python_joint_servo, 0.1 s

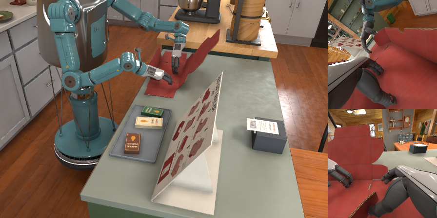R joints 17 18 -5 114 35 -65 44, 535 -165 40, 18 68 -71, 97 -25 0, 78, tips 14 -1 124, 21 92 125, 4 93 125. L joints 63 9 -45 64 69 -75 -59, 578 20 17, 11 -1 -99, 1 100 -1, 75, tips 15 -2 125, 21 -92 125, 4 -92 125. Torso joints 261. Base. Camera 795 -1454 739, -15 82 -56, 98 21 4
right.servo_j([0.296, 0.310, -0.088, 1.988, 0.606, -1.128, 0.769])
right.gripper.move(0.078)
right.move_thumb(0.014, -0.001, 0.124)
right.move_index(0.021, 0.092, 0.125)
right.move_middle(0.004, 0.093, 0.125)
left.servo_j([1.108, 0.158, -0.788, 1.108, 1.196, -1.316, -1.026])
left.gripper.move(0.075)
left.move_thumb(0.015, -0.002, 0.125)
left.move_index(0.021, -0.092, 0.125)
left.move_middle(0.004, -0.092, 0.125)
torso.move(0.261)
base.move(0.000, 0.000, 0.000)

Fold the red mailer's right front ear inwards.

right.servo_j([0.397, 0.301, -0.159, 1.894, 0.678, -1.134, 0.699])
right.gripper.move(0.074)
right.move_thumb(0.015, 0.003, 0.125)
left.servo_j([1.091, 0.157, -0.785, 1.079, 1.203, -1.297, -1.062])
left.gripper.move(0.078)
left.move_thumb(0.016, 0.000, 0.125)
left.move_index(0.021, -0.094, 0.126)
